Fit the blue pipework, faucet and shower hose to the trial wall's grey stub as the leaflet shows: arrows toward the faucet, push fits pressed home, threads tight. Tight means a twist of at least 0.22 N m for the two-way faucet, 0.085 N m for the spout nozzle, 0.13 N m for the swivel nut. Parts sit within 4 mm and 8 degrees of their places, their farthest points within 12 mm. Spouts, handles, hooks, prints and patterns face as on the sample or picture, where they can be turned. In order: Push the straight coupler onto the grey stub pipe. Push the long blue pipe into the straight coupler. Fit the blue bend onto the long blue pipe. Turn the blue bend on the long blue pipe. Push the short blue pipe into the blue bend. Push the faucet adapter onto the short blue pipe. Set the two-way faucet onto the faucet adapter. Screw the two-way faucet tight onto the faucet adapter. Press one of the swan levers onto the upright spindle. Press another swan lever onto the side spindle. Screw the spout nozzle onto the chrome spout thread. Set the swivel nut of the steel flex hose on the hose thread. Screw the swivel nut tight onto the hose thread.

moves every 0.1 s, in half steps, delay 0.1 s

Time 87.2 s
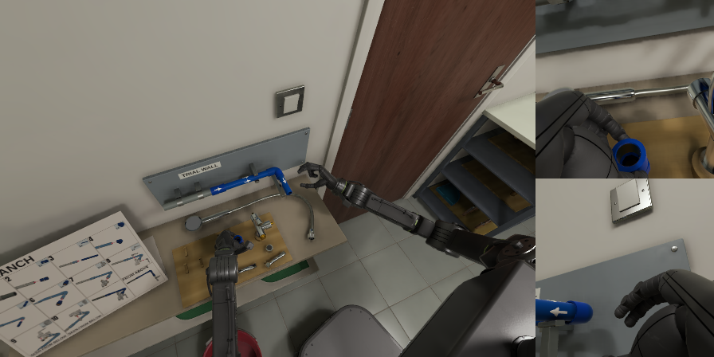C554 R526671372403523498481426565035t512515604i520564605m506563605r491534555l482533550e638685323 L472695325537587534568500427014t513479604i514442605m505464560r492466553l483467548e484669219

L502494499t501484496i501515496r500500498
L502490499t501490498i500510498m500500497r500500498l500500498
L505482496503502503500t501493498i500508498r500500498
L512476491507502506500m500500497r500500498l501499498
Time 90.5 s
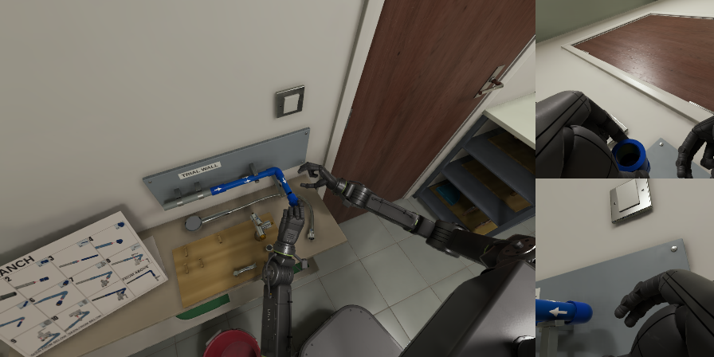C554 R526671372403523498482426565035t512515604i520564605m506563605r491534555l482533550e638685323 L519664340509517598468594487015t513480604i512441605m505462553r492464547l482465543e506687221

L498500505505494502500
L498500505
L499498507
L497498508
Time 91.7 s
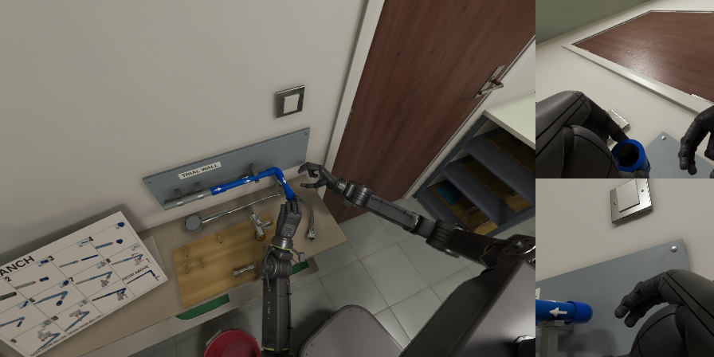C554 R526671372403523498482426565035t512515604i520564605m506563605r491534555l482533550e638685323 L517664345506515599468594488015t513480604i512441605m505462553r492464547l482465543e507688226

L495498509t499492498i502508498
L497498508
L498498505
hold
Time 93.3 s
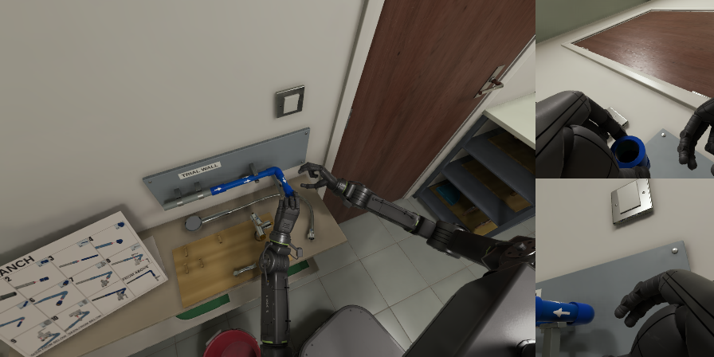C554 R527671372403523498482426565035t512515604i520564605m506563605r491534555l482533550e638685323 L516664348507514599468594489012t516478604i514442605m505462553r492464547l482465543e506686230

hold
hold
L501502497t500480493i502520493
L508502477t499500500i500501500
L510500477t500501500i500499500
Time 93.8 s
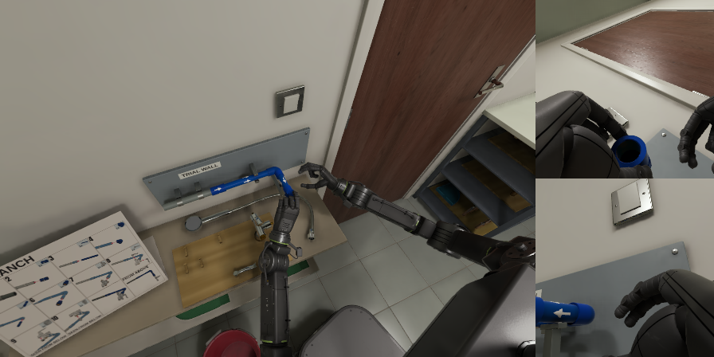C554 R527671372403523498482426565035t512515604i520564605m506563605r491534555l482533550e638685323 L516663348507514599467594489013t517478604i514443605m505462553r492464547l481465543e506686230

Lt501501500i500499500
Lt501501500i500499500
L503498492t501502500i500498500
Lt499508500i500494500m500501504r500500502l500501503
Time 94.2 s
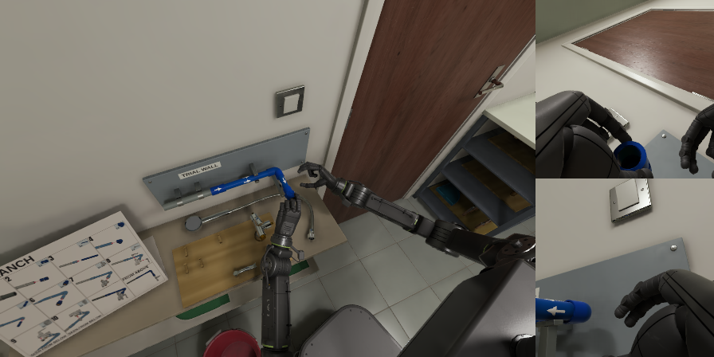C554 R526671373403523498482426565035t512515604i520564605m506563605r491534555l482533550e638685323 L517664346506515599468594488017t517481604i514440605m505462553r492464547l481465543e507687227

Lt497508500i499495500m500501506r500501503
Lt496505500m500501506r500502506l501502505
R500500494497500499500t500498500i500502500m500502500 L500498496t497501500i499499500m500500505r500501505l500500503
R497502486491500499500 L500498489t498499500m500500504l500500502
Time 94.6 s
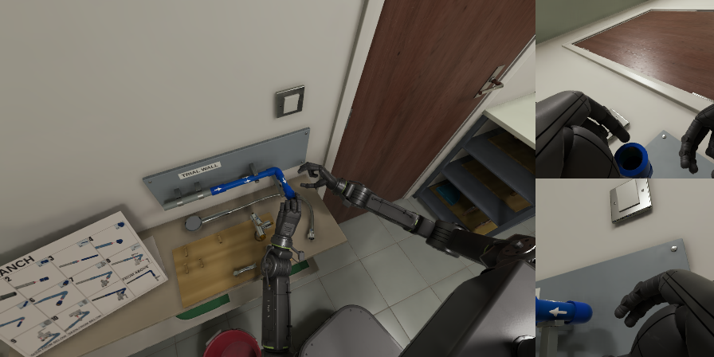C554 R526671372403523498482426565035t512515604i520564605m506563605r491534555l482533550e638685323 L517664346506515599468594488026t515488604i514435605m505464558r492466550l482466546e507688227

R491506473482498499500 L500496478r500500502l500500501
R485512457470494499500 L497494467499500498500r500500502l500500501
R478518440456492498500 L493496455493500494500
R472524425445490496500 L483504447483502485500l501500501
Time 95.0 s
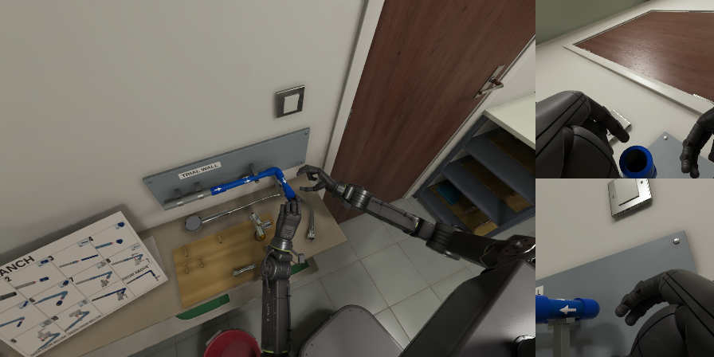C554 R525673369403523495480433572039t512513604i520565605m506565605r491534555l482533550e638686321 L516663343506515599468594488025t513487604i513435605m505464562r492466554l482467548e507688224

R469526418440488496500 L473508438475502476500l501501502
R469528418438488497500 L464514432466502468500l501500501
R468528425436490496500 L461518429460502464500l500500501
R466528436436490496500 L459520430457502463500
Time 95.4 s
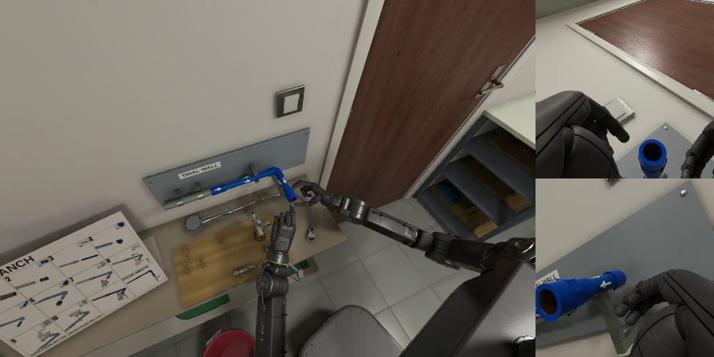C554 R520677355404521481474462589039t512513604i520565605m506565605r491534555l482533550e635690314 L512665332509527596480595475025t513487604i513435605m505464562r492466555l482467550e501684212

R465528450435492494500 L459520430457502461500
R464530463437492493500 L457520431457502461500
R463528472437494493500 L457522431459502463500
R462528476437494493500e460500497 L458520433460502464500
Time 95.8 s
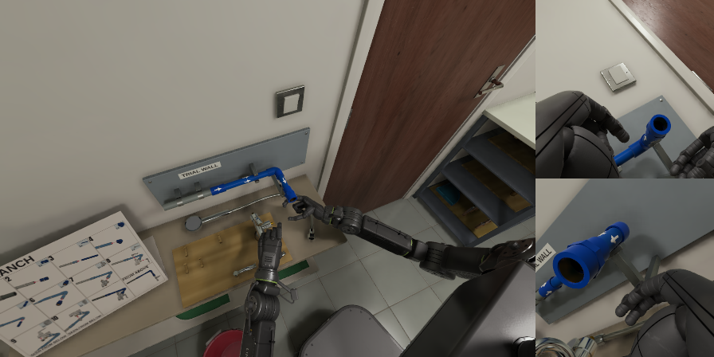C554 R513682345406513469469500595039t512513604i520565605m506565605r491534555l482533550e630693309 L505670320520548585501587450025t513487604i513435605m505464562r492466555l482467550e490672197

R466526479439494492500e463498500 L466518442466502468500
R468524480445496492500e470492512 L477512458473502476500
R476520484457496494500e479492517 L486508476483502485500
R485514489468498496500e484492515 L493502488
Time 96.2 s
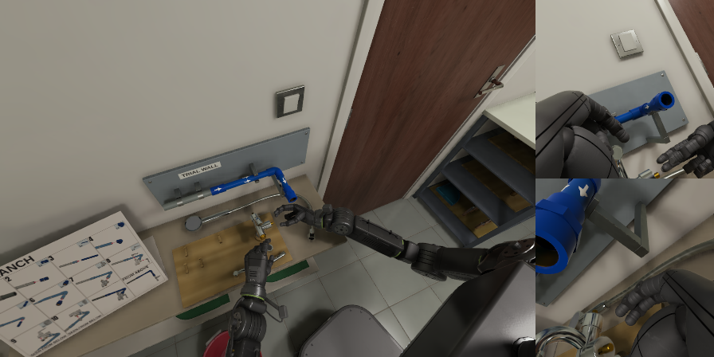C554 R506687341407504462466537587039t512513604i520565605m506565605r491534555l482533550e623693308 L498673309531561573516572433025t513487604i513435605m505464562r492466555l482467550e482656188

R493508494481498497500
hold
R499500498
R502500499500500500500
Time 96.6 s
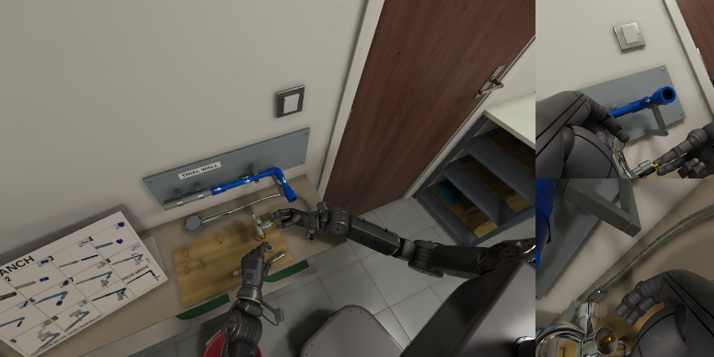C554 R504689339408500461466550580039t512513604i520565605m506565605r491534555l482533550e621692310 L497674307534562571518570430025t513487604i513435605m505464562r492466555l482467550e481653187

hold
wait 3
L504498500
R502498499
hold
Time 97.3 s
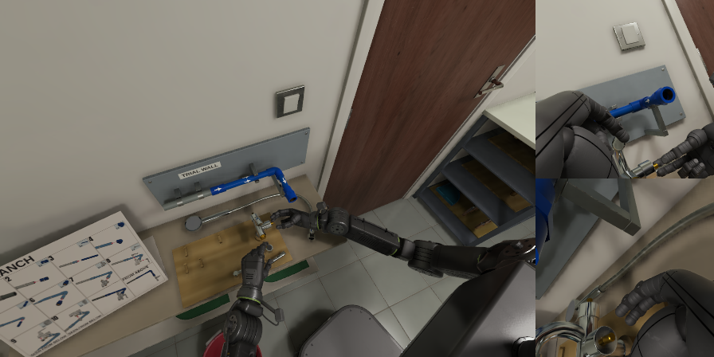C554 R504689339408500461466550580039t512513604i520565605m506565605r491534555l482533550e621692310 L497674307534562571518570430025t513487604i513435605m505464562r492466555l482467550e481653187

hold
R497498499 L504500499
R492498497500498500500
R484498493
R477498490e481494512
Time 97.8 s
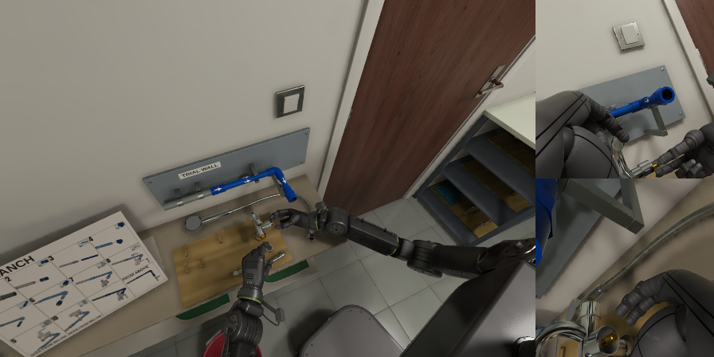C554 R503689339408500460466550580039t512513604i520565605m506565605r491534555l482533550e620692310 L498674307534562571518570430025t513487604i513435605m505464562r492466555l482467550e481653187

R474498489498498501500e480492515
R474498489t500503500i500497500m500498500e480492515
R481498490t500506500i500495500m500496500
R488498492m500496500
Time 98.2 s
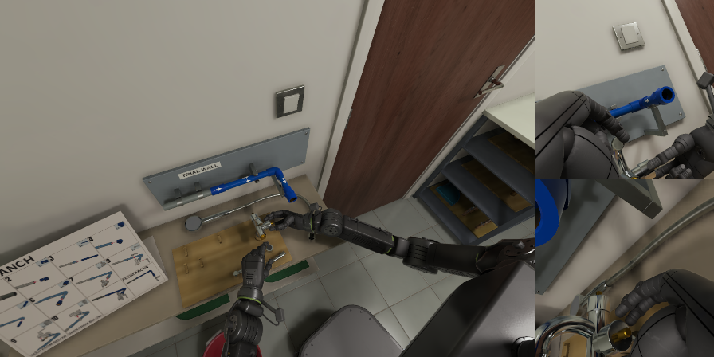C554 R498689337409500459465550579037t512515604i520564605m506564605r491534555l482533550e617691312 L498674307534562571518570430025t513487604i513435605m505464562r492466555l482467550e481653187

Rt500505500i500496500m500496500
Rt500504500i500496500m500496500
Rt500504500i500496500m500496500
Rt500504500i500496500m500496500
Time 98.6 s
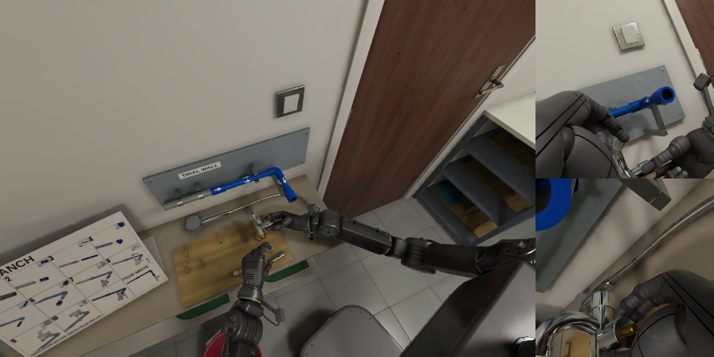C554 R496689336409500459465550579025t512521605i520558605m506559605r491534555l482533550e615690312 L498674307534562571518570430025t513487604i513435605m505464562r492466555l482467550e481653187

Rt501500500i500496500m500496500
Rt500499500i500501500m500496500
Rt501511497i499496499m499497499r500500499l500500499
R502498499t502523493i499491497m499493497r500500497l501500498
hold
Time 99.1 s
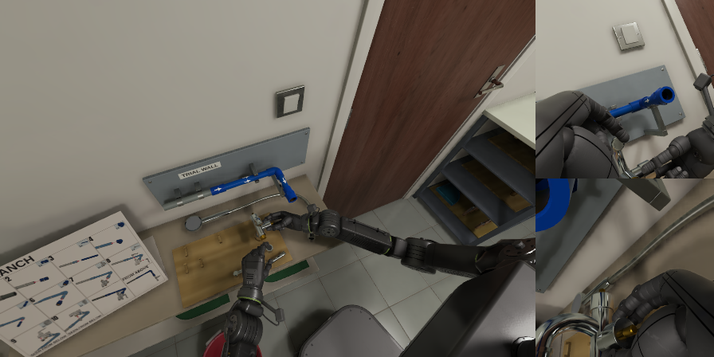C554 R497689336409500459465550579021t512522604i520556605m505556605r491534555l482533550e615690312 L498674307534562571518570430025t513487604i513435605m505464562r492466555l482467550e481653187

Rt502519494i499490497m500492497l501500498
Rm500491497r500500498l501500498
Rt502519494r500500498
R503496501r500500498l500500498
R503492501
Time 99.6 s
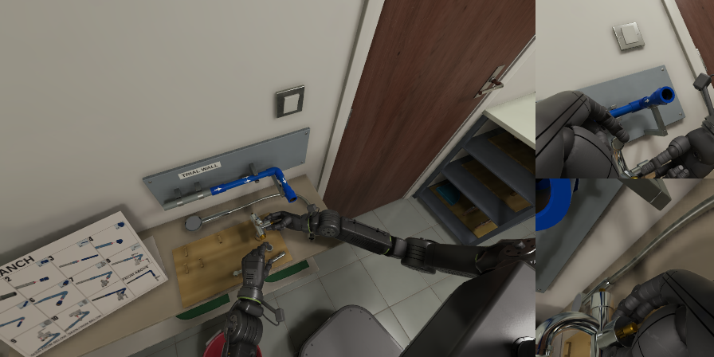C554 R496689336409500459465550579020t512523604i520556605m505556605r492534551l483533547e615690312 L498674307534562571518570430025t513487604i513435605m505464562r492466555l482467550e481653187

R504482500503500501500r500500498l500500498
R506474498
R511468496509500505500t503521493i498488497m500490496r500501498l500501498
R518468491514498507500t504524491i498487496m500488495r500501498
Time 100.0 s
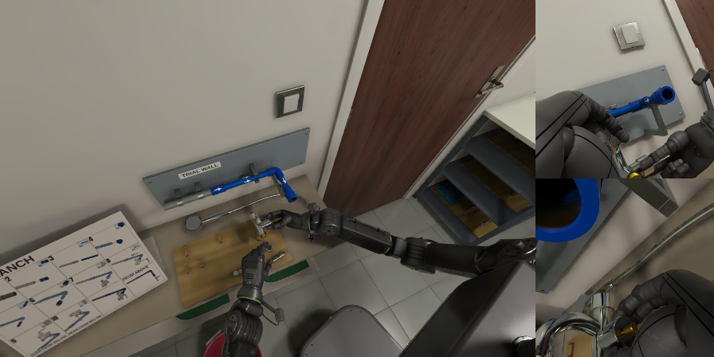C554 R497686336409500459465549579020t512524604i520556605m505556605r492534549l482533545e615690312 L497674307534562571518570430025t513487604i513435605m505464562r492466555l482467550e481653187

R527466487525498514500t504526489i498485495m500487494
R536468483533496517500t504527489r500501499l500501499
R542472481539496521500m499488495
R546474480543496521500r500501499
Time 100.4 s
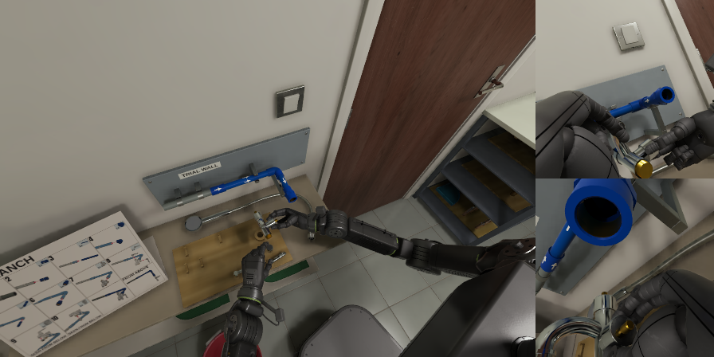C554 R501681334409500458460534585019t512524604i520556605m506556604r492535548l482534543e619691311 L498674307534562571518570430025t513487604i513435605m505464562r492466555l482467550e481653187

R548474479544496523500
R548474479544496523500
R549476478544494523500
R548474479543494521500
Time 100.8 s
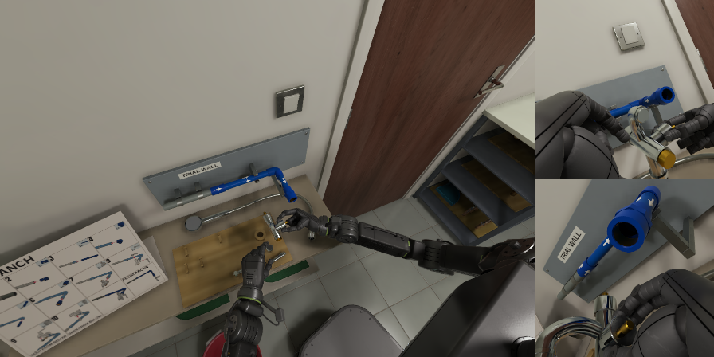C554 R509677330410500456456504590019t512524604i520556605m505555604r492535547l482535543e629692311 L498674307534562571518570430025t513487604i513435605m505464562r492466555l482467550e481653187

R546476481543496521500
R544476487544498523500
R540478493544500523500
R537476500544502523500
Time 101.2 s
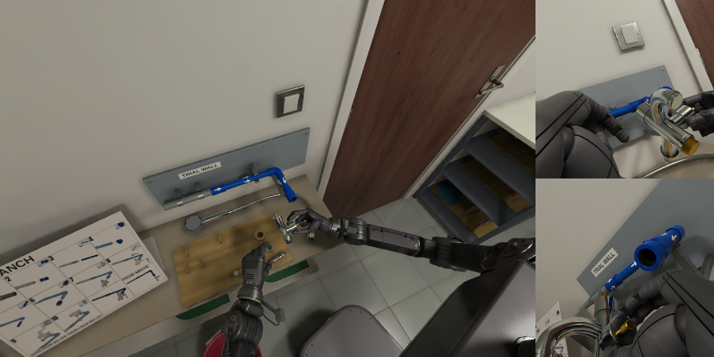C554 R517673327411501454456474586019t512524604i520556605m505555604r492535547l482535543e638690313 L498674307534562571518570430025t513487604i513435605m505464562r492466555l482467550e481653187

R533476506543502521500
R532478509543504521500
R530478510543504521500
R530478510544504523500
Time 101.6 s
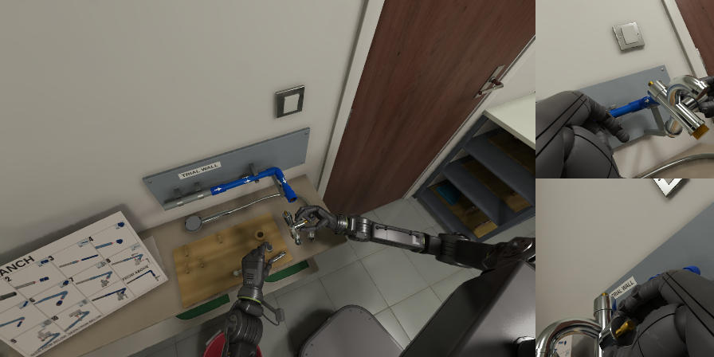C554 R523669328410502456462447576019t512524604i520556605m505555604r492535547l482535543e642688315 L498674307534562571518570430025t513487604i513435605m505464562r492466555l482467550e481653187

R530478510544504523500
R530480510543504521500e506496504
R530480510541504520500e505496502
R525482507535504518500e504496505
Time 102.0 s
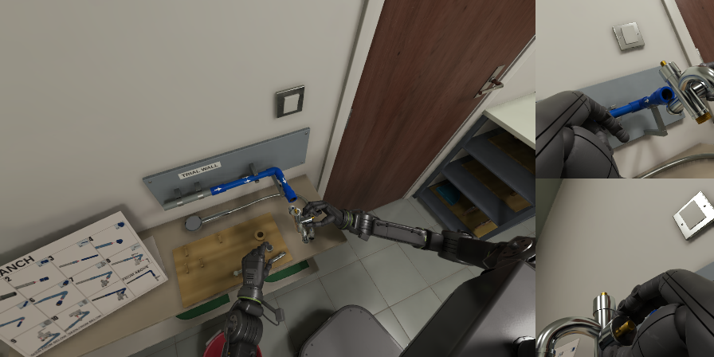C554 R528666330409501459473424559019t512524604i520556605m505555604r492535547l482535543e644687317 L498674307534562571518570430025t513487604i513435605m505464562r492466555l482467550e481653187

R519486505525504514500
R512490504517502510500 L502498499
R507494501
hold
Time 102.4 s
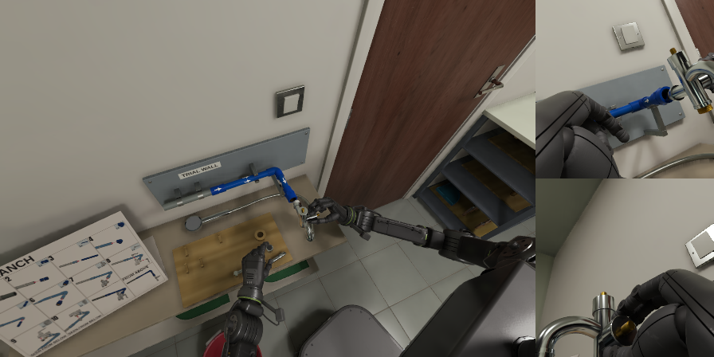C554 R531664332408500461480414547019t512524604i520556605m505555604r492535547l482535543e645686318 L498674307534562571518570430025t513487604i513435605m505464562r492466555l482467550e481653187

hold
R503498501499498503500
R501498502500494504500
R500500504499488509500
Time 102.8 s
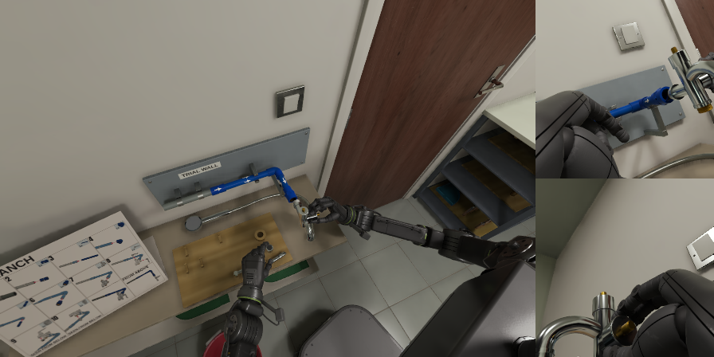C554 R531664332408500460480414546019t512524604i520556605m505555604r492535547l482535543e645686318 L498674307534562571518570430025t513487604i513435605m505464562r492466555l482467550e481653188

R500500506499484513500
R500500506499484513500
R500500504497488510500
hold
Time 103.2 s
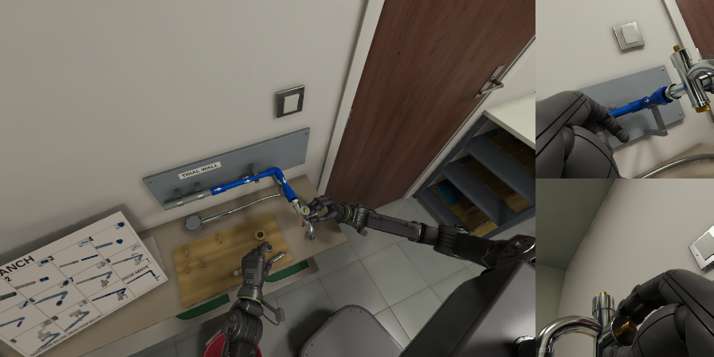C554 R530664333412493452482412545019t512524604i520556605m505555604r492535547l482535543e642685321 L498674308534562571518570430025t513487604i513435605m505464562r492466555l482467550e481653188

Rm500489496r500501500
hold
hold
R502498499
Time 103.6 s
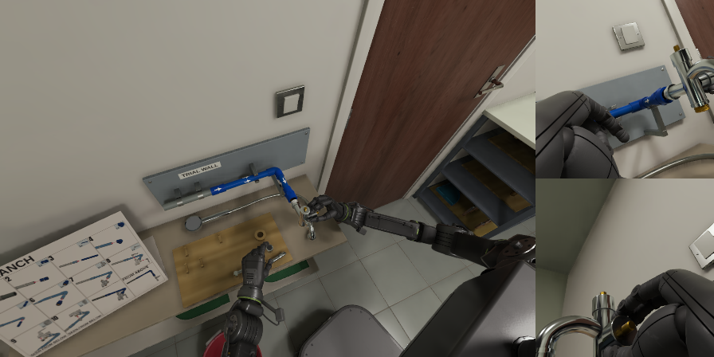C554 R530664333413492451482413545019t512524604i520556605m505556604r492536547l482535543e641685322 L498674307534562571518570430025t513487604i513435605m505464562r492466555l482467550e481653187

R500498500
R499498503
R499498507
R497498510
R498498512
